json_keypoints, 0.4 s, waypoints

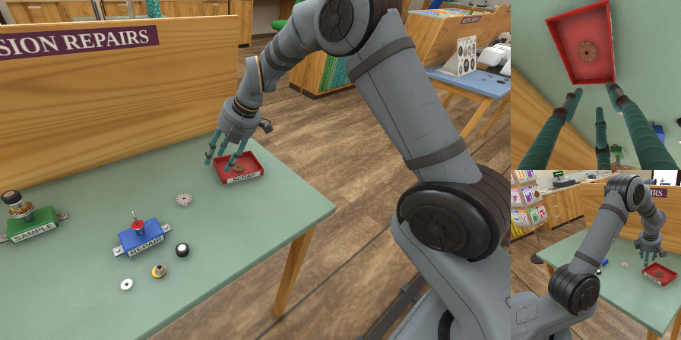R 713 7 934, 31 20 -93, -88 -31 -36, 55. Base. Camera 200 292 1400, 58 -49 -65, -59 -80 7
{"arm": {"points": [675.7, -17.5, 1046.0, 745.8, 18.2, 948.0, 680.3, -5.2, 921.0]}, "base": [0.0, 0.0, 0.000]}

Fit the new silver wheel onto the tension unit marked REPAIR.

{"arm": {"points": [691.7, 121.1, 1026.7, 731.5, 137.9, 908.6, 661.9, 111.3, 905.0]}}
